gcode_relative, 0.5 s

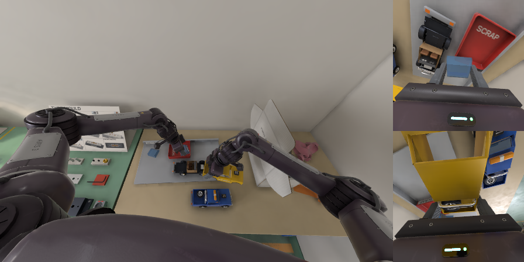R 411 25 142, 0 38 -93, -100 0 0, 71. L 509 183 116, 16 -25 -96, 83 55 0, 54. Base. Camera 132 18 762, 63 14 -77, 22 -98 0

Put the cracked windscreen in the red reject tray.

T1 G91 G1 X0.0 Y0.4 Z0.0 A0.0 B0.0 C0.0 S61.6
T2 G91 G1 X41.1 Y41.9 Z-31.3 A-0.5 B-0.7 C14.0 S47.7
